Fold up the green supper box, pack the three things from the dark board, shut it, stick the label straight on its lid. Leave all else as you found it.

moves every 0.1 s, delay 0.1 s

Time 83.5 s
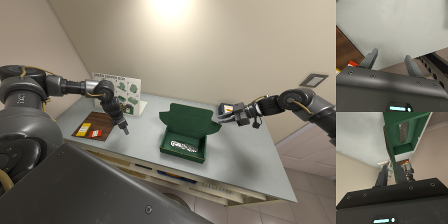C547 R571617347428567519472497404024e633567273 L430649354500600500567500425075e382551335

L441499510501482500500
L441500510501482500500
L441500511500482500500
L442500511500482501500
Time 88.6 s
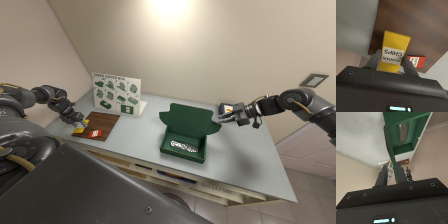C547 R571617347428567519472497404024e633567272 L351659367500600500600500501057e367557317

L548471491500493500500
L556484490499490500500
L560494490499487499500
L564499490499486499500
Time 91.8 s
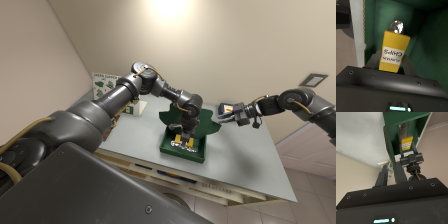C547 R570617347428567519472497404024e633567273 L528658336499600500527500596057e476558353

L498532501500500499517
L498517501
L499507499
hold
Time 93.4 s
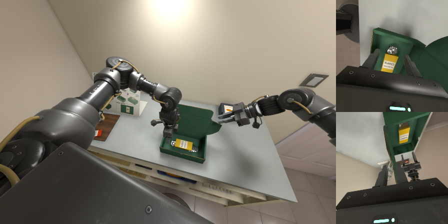C547 R571617347428567519472497404024e633567272 L502649340500600500521500598066e453555358

L439500509500495500500e436494497
L439500509500494500500
L438500509500494500500
L439500509500494501500
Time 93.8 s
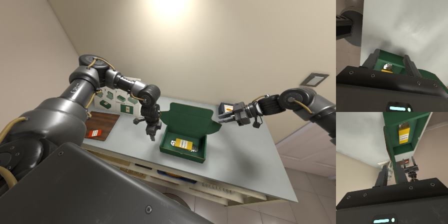C547 R571616347428567519472497404024e633566273 L479648343501600500514500599066e429553358

L439501509500495501500
L440500509500495500500
L439500509500495500500e439496470
L440500509500494500500e442495467
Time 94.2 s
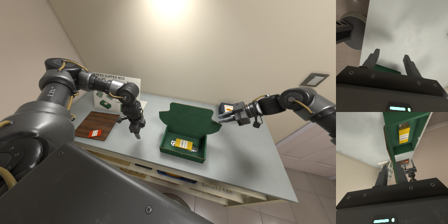C547 R571616347428567519472497404024e633566272 L453648347500600500507500600066e399552347

L440500509500494500500e449495465
L440500509500494500500
L440500509500495501500
L439500509500495501500
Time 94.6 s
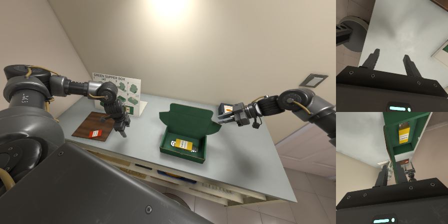C547 R571617347428567519472497404024e633567272 L434650350501600500500500600066e384552337

L439499509500495501500
L439499509500494500500
L440500509500494500500
L440500509500494500500
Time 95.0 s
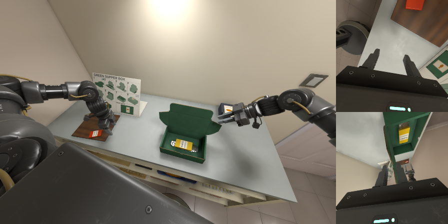C547 R571617347428567519472497404024e633567273 L408649354500600500492500600066e368552319

L440501509501495501500
L441503509501495501500
L443508509500495500500
L445517508500496500500
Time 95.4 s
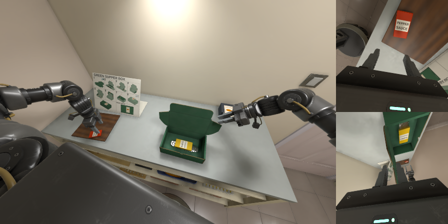C547 R571617347428567519472497404024e633567273 L388650357500600500486500599066e363553311

L451524507
L467520505501499501500
hold
L499501501
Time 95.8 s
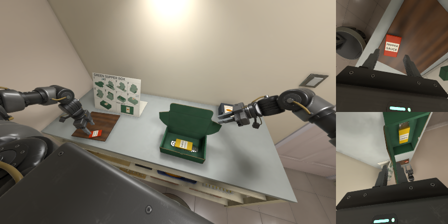C547 R571617347428567519472497404024e633567272 L372658359500600500483500599066e362554309

hold
hold
hold
hold
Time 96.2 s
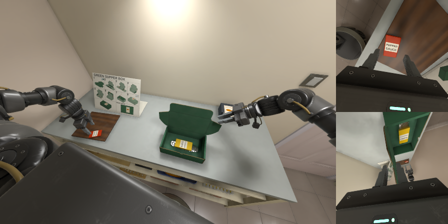C547 R570617347428567519472497404024e633567273 L372657359500600500483500599066e362554310

L501501500
hold
hold
hold
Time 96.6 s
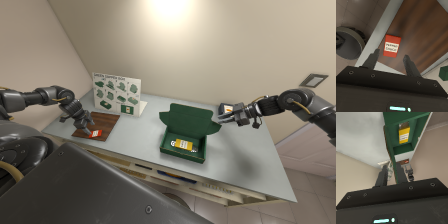C547 R571617347428567519472497404024e633567272 L372658359500600500483500599066e362554309

hold
L500518500500498500497
L501534499500497500500
L501540499499497500497
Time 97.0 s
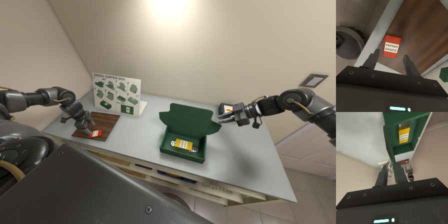C547 R571617347428567519472497404024e633567273 L372661360500600500482500598063e363554311

L501532500500499500497
L500522500500500500497
L500513499
hold
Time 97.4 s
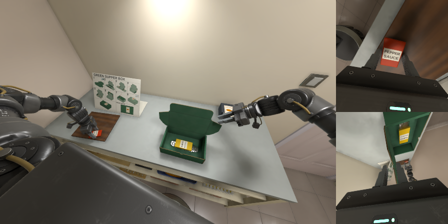C547 R571617347428567519472497404024e633567272 L373673359500600499480500598059e367558317

L500501500
L500501500
L500501500500500500497
hold
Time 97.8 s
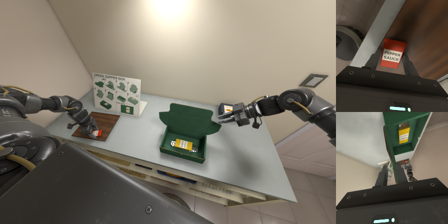C547 R571617347428567519472497404024e633567273 L372673359500600500480500598057e367558317

L500501500500500500497
hold
L500501500500500500497
hold
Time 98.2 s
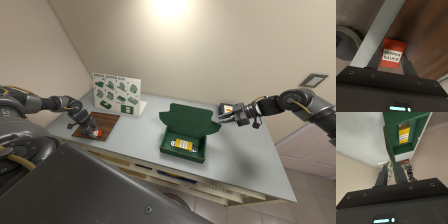C547 R570617347428567519472497404024e633567273 L372673359500600500480500598051e367558318

L500501500500500500497
hold
L500501500500500500497
hold
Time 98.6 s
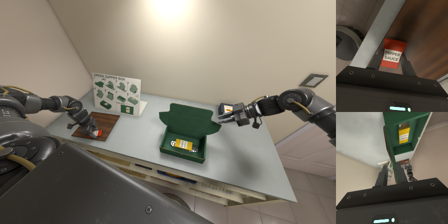C547 R570617347428567519472497404024e633567273 L372673359500600500480500598046e367558317

L500501500500500500497
hold
L500501500500500500497
hold
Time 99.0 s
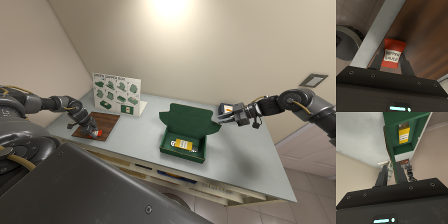C547 R570617347428567519472497404024e633567273 L372673359500600500480500598042e367558317

L500501500500500500497
hold
L500499500
L500487500
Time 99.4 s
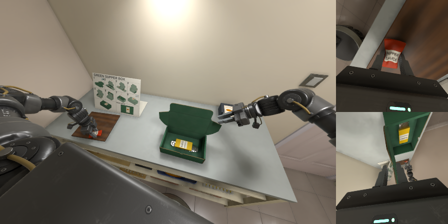C547 R571617347428567519472497404024e633567273 L373673359500600500480500598039e367558317

L500473501
L500462500
L500463499
L500475499
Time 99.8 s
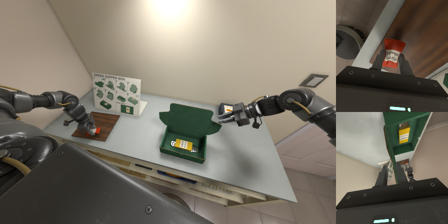C547 R571617347428567519472497404024e633567272 L373664359500600500480500598039e364555313

L500489500
hold
hold
hold
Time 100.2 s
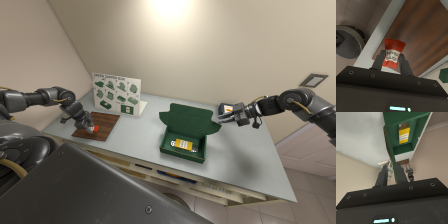C547 R571617347428567519472497404024e633567272 L372659359500600500480500598039e362554310

hold
hold
hold
hold
R491509503 L517487498
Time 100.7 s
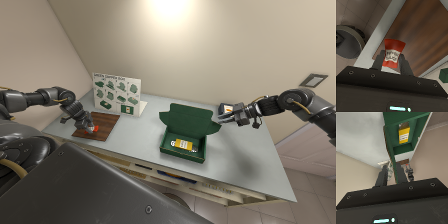C547 R571617347428567519472497404024e633567273 L372659359500600500480500598039e362554310

R481518506 L535474495500501500500
R476523506500499500500 L549471493500503500500
R479520506 L553480492500504500500
R481519505 L557490491500505500500
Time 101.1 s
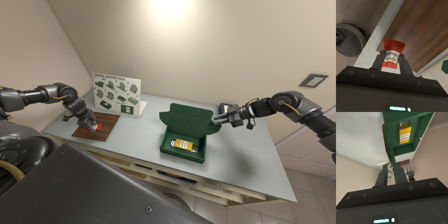C547 R565622349428567519472497404024e630570275 L383652358500600500481500598039e362553309

R482518505500500500476 L559497491500506500500
R487512504 L560500490499506500500
Re497503502 L561500491499506500500e523500534
R500500500 L560499491500506500500e527498536
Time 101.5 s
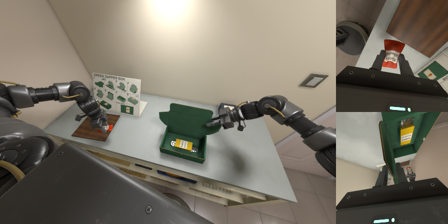C547 R558629350428567518473497404017e625574278 L405650354500600500489500599039e366553316

L561499491500506500500
L561500490500506499500
L561500490499506499500
L561500491500506499500
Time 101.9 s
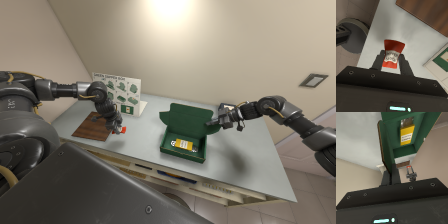C547 R558629350428567518473497404003e625574278 L427650351499600500496500600039e377553330

L560500491500506500500e550501539
L561500491500506500500
L561499491500506500500
L561499490499505500500
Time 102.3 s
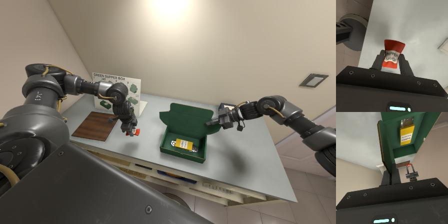C547 R558628350428567518473497404003e625574278 L453649347500600501505500600039e401554348

L560500490500505500500
L559500491500506500500e564503521
L560500491500506499500e564502516
L561499491500506499500e567493513
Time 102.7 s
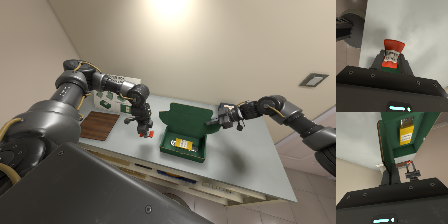C547 R558628350428567518473497404003e625574278 L472649344499600500511500599039e419556355

L561499490500506499500e567490509
L560500491500506500500e568494504
L560500491500506500500e564500499
L560499491500506500500e561502495
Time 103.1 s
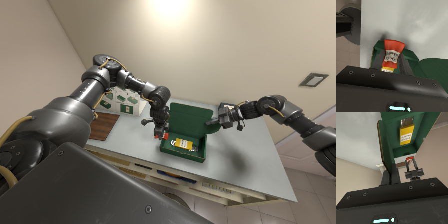C547 R558628350428567518473497404003e625574278 L495649341500600500519500598039e444553359

L559501490500505499500e558503492
L558505490500504499500e556506489
L554511491500503500500e553510486
L539523494500502500500e539519487
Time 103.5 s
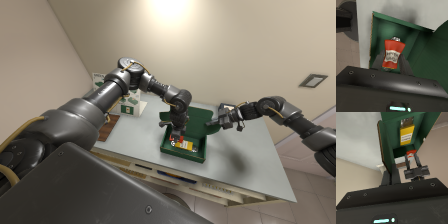C547 R558629350428567518473497404003e625574278 L518651337500600500525500597039e467555356

L520536497e522526490
L505538499e507529494
R499499500500500500500 L500528501500500499527e501525496
L499514501e496515499
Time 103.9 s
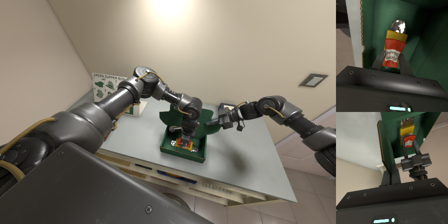C547 R558629350428567518473497404003e625574278 L528662336499600500527500596039e478563352

hold
hold
hold
hold
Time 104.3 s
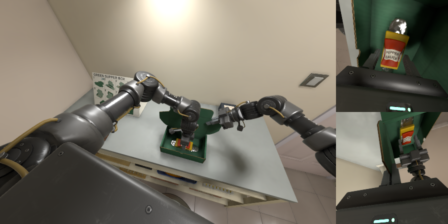C547 R558628350428567518473497404003e625574278 L528665336500600500527500596066e477567352

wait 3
L500500499
hold
L499500499
hold
hold
